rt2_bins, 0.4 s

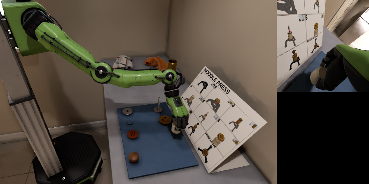R 468 -681 99, 0 1 -100, -18 -98 0, 37, tips 15 20 124, 21 71 125, 4 73 125, -12 67 122. Base. Camera -15 -1077 701, 45 68 -58, 84 -55 0

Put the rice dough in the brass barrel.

0 149 147 146 137 129 142 196 128 128 128 128 128 128 128 128 128 128 128 128 128 128 128
